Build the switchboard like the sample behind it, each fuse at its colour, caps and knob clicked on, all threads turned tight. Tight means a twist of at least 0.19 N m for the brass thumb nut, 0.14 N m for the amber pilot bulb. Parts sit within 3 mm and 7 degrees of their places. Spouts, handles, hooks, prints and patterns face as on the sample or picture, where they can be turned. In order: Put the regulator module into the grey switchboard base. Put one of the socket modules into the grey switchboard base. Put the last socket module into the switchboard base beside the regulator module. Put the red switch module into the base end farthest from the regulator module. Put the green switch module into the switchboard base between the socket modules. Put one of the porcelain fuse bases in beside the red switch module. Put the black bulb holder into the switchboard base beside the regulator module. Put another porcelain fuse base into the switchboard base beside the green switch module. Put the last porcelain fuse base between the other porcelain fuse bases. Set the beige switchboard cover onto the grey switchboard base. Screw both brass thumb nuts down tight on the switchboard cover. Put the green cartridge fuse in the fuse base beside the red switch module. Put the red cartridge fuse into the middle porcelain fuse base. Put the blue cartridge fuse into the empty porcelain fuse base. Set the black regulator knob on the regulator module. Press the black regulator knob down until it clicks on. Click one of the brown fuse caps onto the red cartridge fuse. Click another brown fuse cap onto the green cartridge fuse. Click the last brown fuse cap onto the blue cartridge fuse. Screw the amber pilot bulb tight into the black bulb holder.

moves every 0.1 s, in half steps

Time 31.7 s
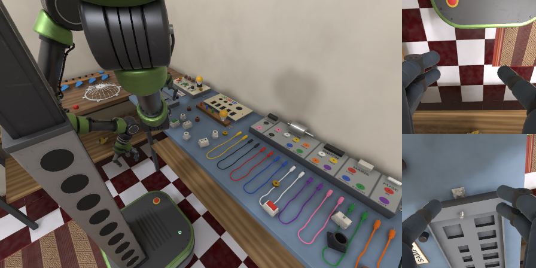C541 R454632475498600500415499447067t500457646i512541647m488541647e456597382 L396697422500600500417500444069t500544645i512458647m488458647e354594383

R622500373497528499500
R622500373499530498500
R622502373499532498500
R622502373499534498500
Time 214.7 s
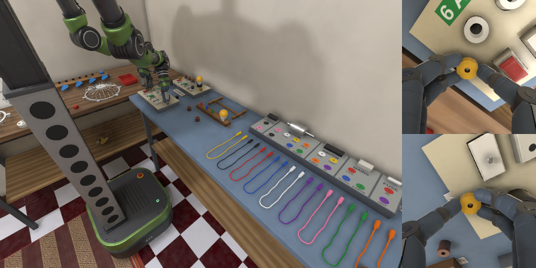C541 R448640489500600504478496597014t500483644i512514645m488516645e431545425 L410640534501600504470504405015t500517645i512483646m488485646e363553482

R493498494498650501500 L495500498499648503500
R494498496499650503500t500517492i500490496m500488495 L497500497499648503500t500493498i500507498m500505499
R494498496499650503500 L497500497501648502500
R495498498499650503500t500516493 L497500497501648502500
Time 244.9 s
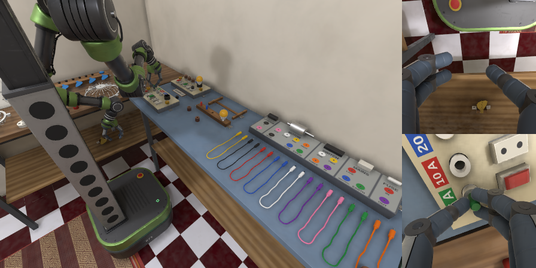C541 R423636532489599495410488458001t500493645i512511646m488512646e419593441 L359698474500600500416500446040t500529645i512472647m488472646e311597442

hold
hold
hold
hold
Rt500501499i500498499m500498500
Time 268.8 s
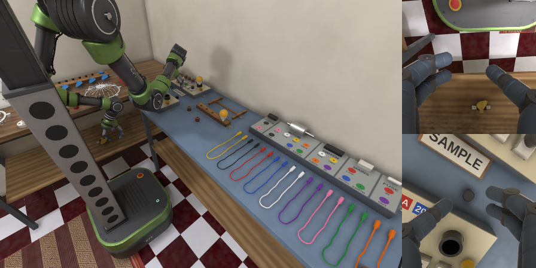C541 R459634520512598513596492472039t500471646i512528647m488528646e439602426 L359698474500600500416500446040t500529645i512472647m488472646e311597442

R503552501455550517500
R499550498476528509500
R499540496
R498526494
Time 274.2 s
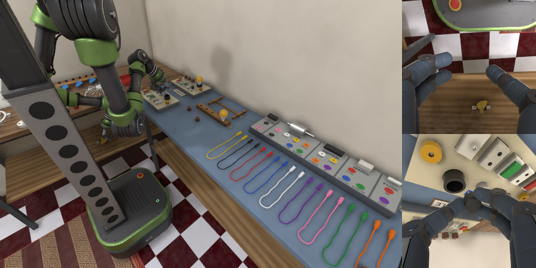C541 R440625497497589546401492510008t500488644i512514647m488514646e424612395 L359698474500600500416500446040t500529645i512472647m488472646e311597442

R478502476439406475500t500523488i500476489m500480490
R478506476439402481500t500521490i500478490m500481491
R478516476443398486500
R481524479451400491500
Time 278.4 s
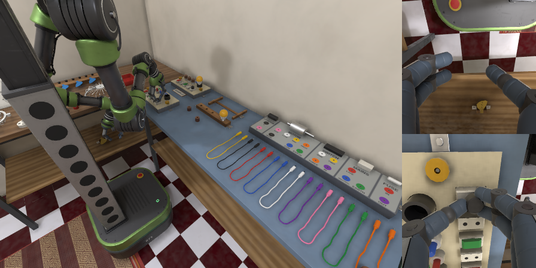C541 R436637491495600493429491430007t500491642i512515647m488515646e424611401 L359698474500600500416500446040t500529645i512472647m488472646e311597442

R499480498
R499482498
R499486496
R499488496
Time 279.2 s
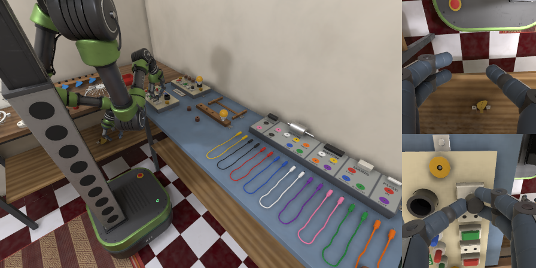C541 R436633491495600493429492430007t500491642i512515647m488515646e424610403 L359698474500600500416500446040t500529645i512472647m488472646e311597442

hold
hold
R501506497494500502500
R502510499486500503500
R503518501482500503500
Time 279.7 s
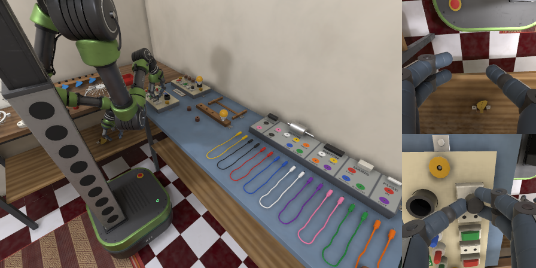C541 R436633491494599491429489431007t500491642i512515647m488515646e424610404 L359698474500600500416500446040t500529645i512472647m488472646e311597442

R501524502482500503500
R500528500
R499532498
R499534496
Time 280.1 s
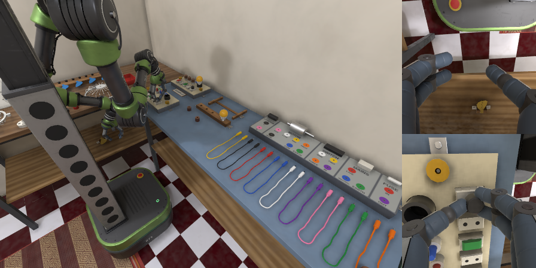C541 R436637492493598483429483432007t500491642i512515647m488515646e425610407 L359698474500600500416500446040t500529645i512472647m488472646e311597442

R499536496
R499536496
R499542496i500470485
R498542494
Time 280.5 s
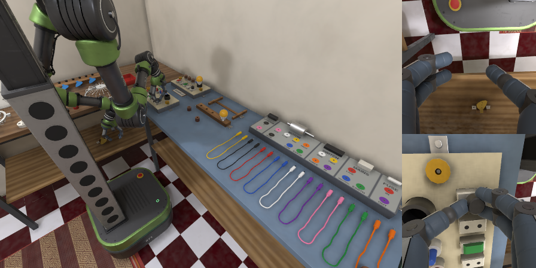C541 R436638492493598484429484432007t500492641i512516647m488516646e425609407 L359698473500600500416500446040t500529645i512472647m488472646e311597442

R498540494
R498532494
R498522494
R498514494
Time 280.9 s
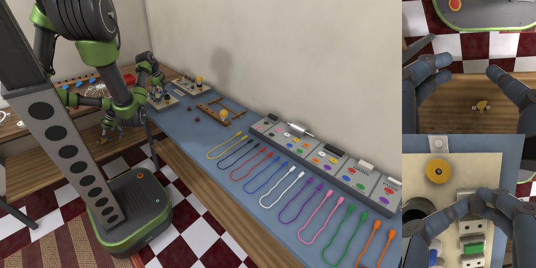C541 R436638492492598483429483432007t500493641i512516647m488517645e425609407 L359698473500600500416500446040t500529645i512472647m488472646e311597442

R497506493
R497504493
hold
R498504494
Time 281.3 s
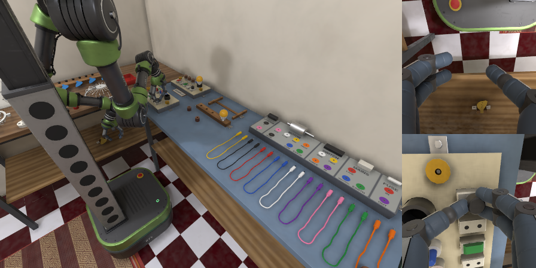C541 R436638492493598483429483432007t500492641i512516647m488516646e425610407 L359698474500600500416500446040t500529645i512472647m488472646e311597442

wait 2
R499502496
hold
R499500496
hold
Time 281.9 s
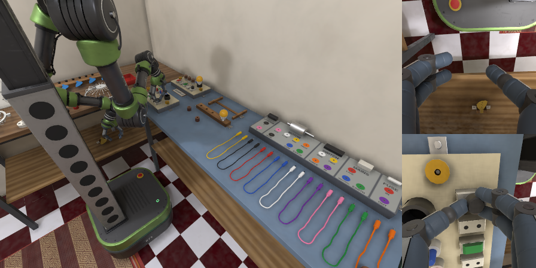C541 R436638492493598482429483432007t500492642i512516647m488516646e425610407 L359698474500600500416500446040t500529645i512472647m488472646e311597442

hold
R499492496
R499482496
R499476498t500528482m500473487
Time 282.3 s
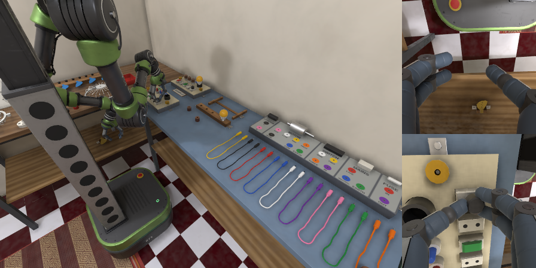C541 R436636491493598483429483432007t500492642i512516647m488516646e425610407 L359698474500600500416500446040t500529645i512472647m488472646e311597442

R499478498
R499482498
R499488498
R499492498
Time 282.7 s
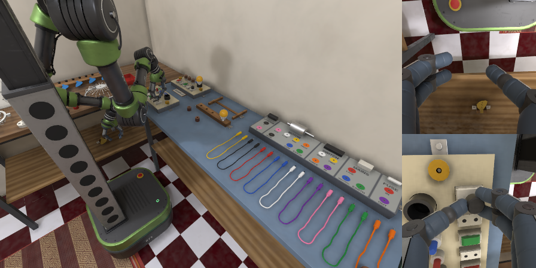C541 R436633492493598483429483432007t500492642i512516647m488516646e425609408 L359698474500600500416500446040t500529645i512472647m488472646e311597442

hold
R499498498
hold
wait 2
R499508498494500502500
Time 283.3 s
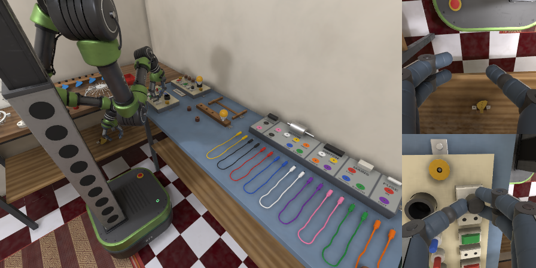C541 R436633492493598483429483432007t500492642i512516647m488516646e425609409 L359698474500600500416500446040t500529645i512472647m488472646e311597442

R499514498491500504500
R499524498490500502500
R499528498
R499532498
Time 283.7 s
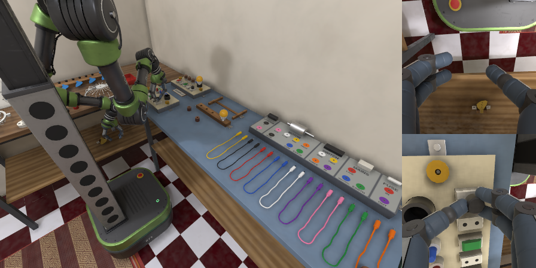C541 R436636492492597478429479433007t500492642i512516647m488516646e425609410 L359698474500600500416500446040t500529645i512472647m488472646e311597442

R499532498
R499534498
R499534496
R499540496
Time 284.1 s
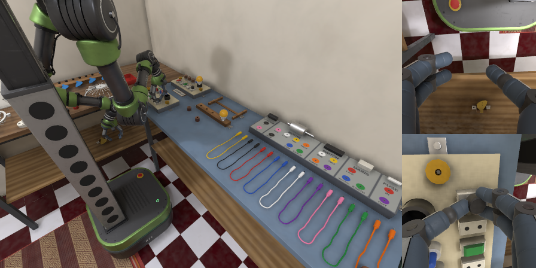C541 R436639492492597478429479433006t500493640i512517647m488517646e425609410 L359698473500600500416500446040t500529645i512472647m488472646e311597442

R499546496498500501500t500526485
hold
R498544494
R495534493
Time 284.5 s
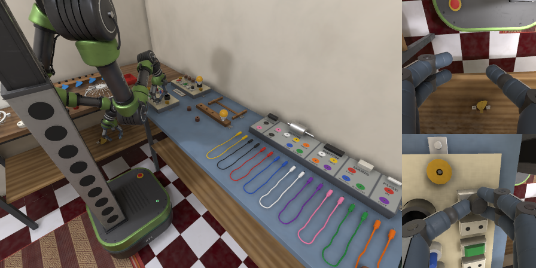C541 R437639492491597478430478433006t500495640i512518647m488518645e425608410 L359698473500600500416500446040t500529645i512472647m488472646e311597442

R495524493
R495512493
R495504493
R495502493
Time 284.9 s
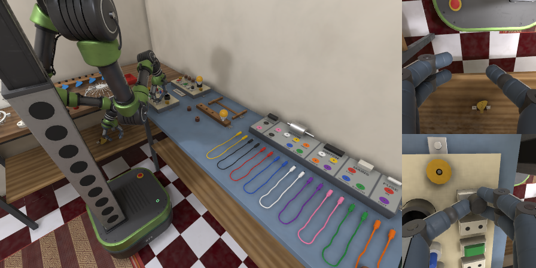C541 R436639492491597477429478433006t500494640i512518647m488518646e425609410 L359698474500600500416500446040t500529645i512472647m488472646e311597442

hold
hold
hold
hold
R499502496
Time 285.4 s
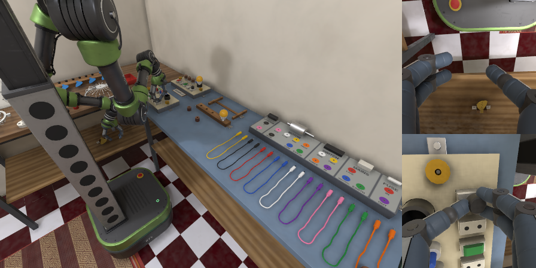C541 R436638492492597477429478433007t500493641i512517647m488517646e425609410 L359698474500600500416500446040t500529645i512472647m488472646e311597442

R499500496
hold
R499500496
R499500496
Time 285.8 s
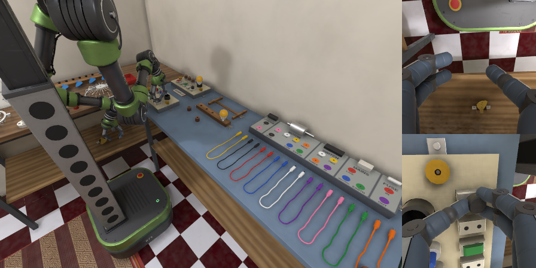C541 R436638492492597477429478433007t500493641i512517647m488517646e425609410 L359698474500600500416500446040t500529645i512472647m488472646e311597442

hold
hold
R499490496
R499482496
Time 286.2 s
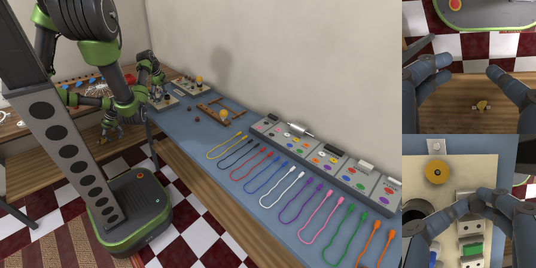C541 R436637492492597477429478433007t500493641i512517647m488517646e425609410 L359698474500600500416500446040t500529645i512472647m488472646e311597442

R499476496
R499478498
R499482498
R499486498
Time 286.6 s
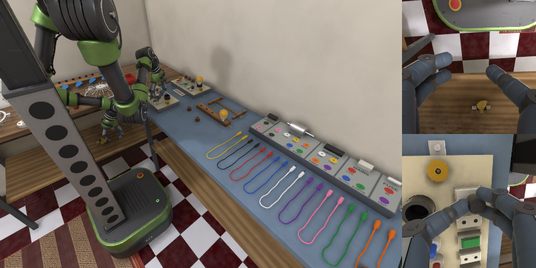C541 R436634492492597477429478433007t500493641i512517647m488517646e425609411 L359698474500600500416500446040t500529645i512472647m488472646e311597442

R499492498t500527483i500469485
R499494498
hold
hold
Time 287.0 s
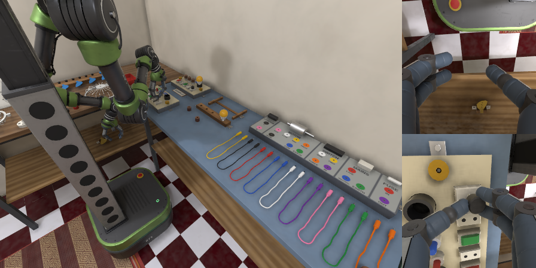C541 R436633492492597477429478433007t500493641i512517648m488517646e425608412 L359698474500600500416500446040t500529645i512472647m488472646e311597442

Rt500523487i500473488m500476490
Rt500519490i500477490m500480492
hold
hold
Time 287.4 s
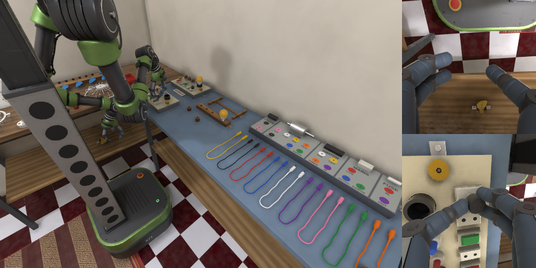C541 R436633492492597477429478433008t500492642i512517648m488517646e425608412 L359698474500600500416500446040t500529645i512472647m488472646e311597442

R499510498496500501500
R502518499493500503500
R502524499493500503500
R502526499
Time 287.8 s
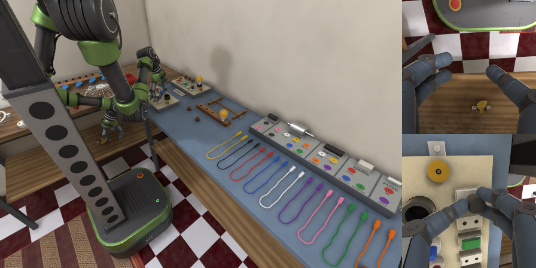C541 R436635492491596474429475434008t500492642i512517648m488517646e425608413 L359698474500600500416500446040t500529645i512472647m488472646e311597442

R500526500
R499524498
R499518498
hold
